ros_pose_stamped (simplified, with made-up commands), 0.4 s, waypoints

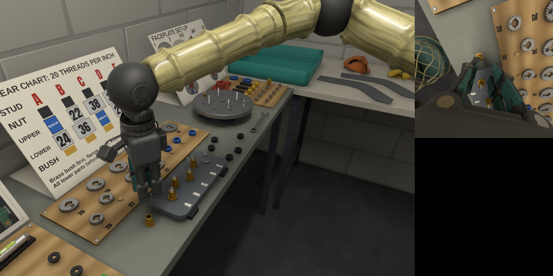R 740 108 87, 0 -1 -100, 92 -40 0, 29. Camera 356 402 509, 51 -67 -53, -79 -61 1
pose: {position: {x: 0.7400, y: 0.1081, z: 0.0870}, orientation: {x: 0.836, y: 0.548, z: -0.002, w: 0.003}}
gripper: {position: 0.0287}

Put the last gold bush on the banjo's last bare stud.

pose: {position: {x: 0.7358, y: 0.1357, z: 0.0482}, orientation: {x: 0.854, y: 0.520, z: 0.000, w: 0.003}}
